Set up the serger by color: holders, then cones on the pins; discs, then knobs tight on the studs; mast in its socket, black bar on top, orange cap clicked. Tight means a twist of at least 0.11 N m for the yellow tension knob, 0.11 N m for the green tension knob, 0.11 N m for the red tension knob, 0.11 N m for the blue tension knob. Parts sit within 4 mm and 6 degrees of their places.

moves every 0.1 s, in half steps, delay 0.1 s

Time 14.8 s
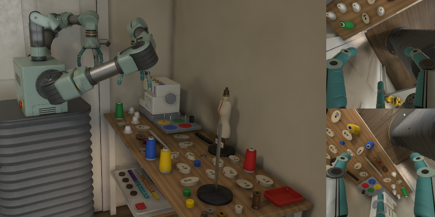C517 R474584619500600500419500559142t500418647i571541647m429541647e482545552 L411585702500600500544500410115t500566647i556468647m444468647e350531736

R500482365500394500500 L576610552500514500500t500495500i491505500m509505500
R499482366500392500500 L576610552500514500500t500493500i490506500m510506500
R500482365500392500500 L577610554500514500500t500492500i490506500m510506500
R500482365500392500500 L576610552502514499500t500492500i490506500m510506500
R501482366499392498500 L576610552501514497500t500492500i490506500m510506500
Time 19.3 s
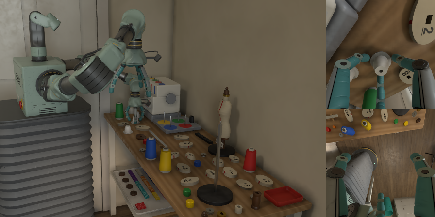C517 R476576550500600500473500404142t500418647i571541647m429541647e450552495 L464671739500600500513500401055t500535647i531482646m469482646e399583734

Lt500495500i496502500m504503500
Lt500495500i496502500m504503500
Lt500495500i496502500m504502500
Lt500495500i496502500m504502500
Lt500495500i496502500m504502500
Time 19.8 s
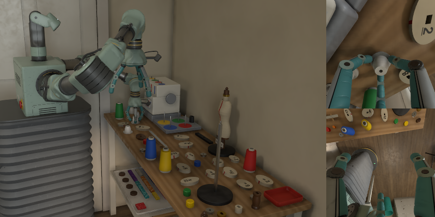C517 R476576550500600500473500404142t500418647i571541647m429541647e450552495 L464671739500600500513500401041t500528646i525485646m475486646e399583734

Lt500495500i496502500m504502500
Lt500495500i496502500m504502500
Lt500495500i496503500m504502500
Lt500501500i501500500m501501500
Lt500495498i494504497m506504497
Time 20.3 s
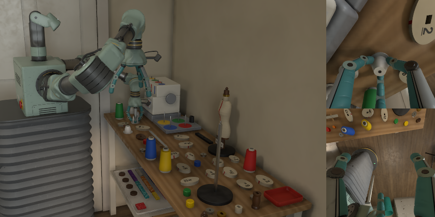C517 R476576550500600500473500404142t500418647i571541647m429541647e450552495 L464671739500600500513500401032t500522647i522487647m479488647e399583734

Lt500490495i487508494m512507494
Lt500488495i485509493m514508493
Lt500491496i488507495m510506495
L497482499500496500500i489507495m510506496
L495454499500490500500
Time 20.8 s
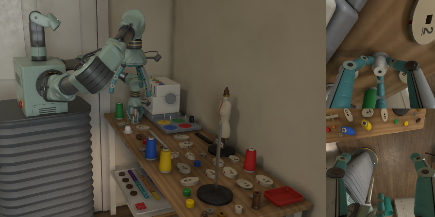C517 R476576550500600500473500404142t500418647i571541647m429541647e450552495 L464671739500600500513500401030t500521646i521487646m480488646e399583734

L487418494500478500500
L474388488500466500500
R496496500 L459370478500458500500
L448362471500456500500
L444370468500458500500t500491496i488508494m511507495
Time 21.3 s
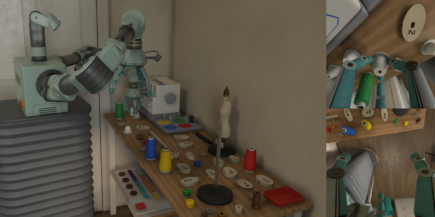C517 R476576550500600500473500404142t500418647i571541647m429541647e450552495 L459651736500600500533500405030t500521646i521487646m480488646e392569738

L449388473500462500500t500489496i486509494m512507495
L459418478500470500500t500488495i485509493m514508493
L474450488t500487495i484510493m515509493
L487476494t500491496i489507495m510506495
Lm510506496
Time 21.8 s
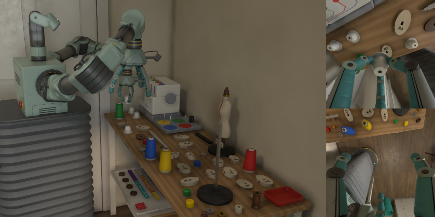C517 R476576550500600500473500404142t500418647i571541647m429541647e450552495 L452636732501600501550500413029t500521646i521487646m481489646e384559740

hold
hold
hold
B502499496
B509495484
B518490467
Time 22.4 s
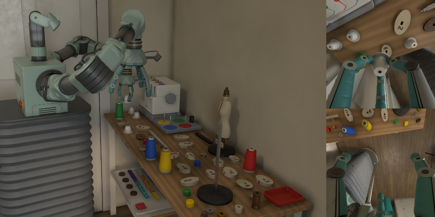C517 R476575549500600500472500404142t500418647i571541647m429541647e450552494 L453636731501600500549500413030t500521646i521487646m480488646e387559740

B528484449
B534479436
B539475428
L500496496501500502500 B540475426
R492498495502500499500 B538476429
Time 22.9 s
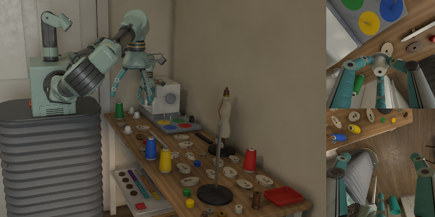C517 R481576528500600500454499411142t500418647i571541647m429541647e443552476 L494637711500600500531500405030t500521646i521487646m480488646e434559730

B533479437
R489494502 B526484449
L492496502 B518490466
B508495484
hold
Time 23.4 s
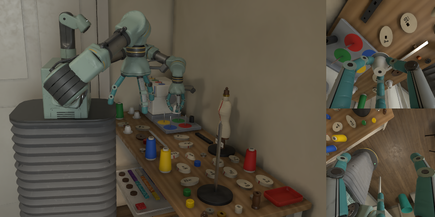C517 R481576506500600501439501421142t500418647i571541647m429541647e435552465 L526636684500600501514501401030t500521646i521487646m480488646e465559717

hold
hold
hold
hold
hold
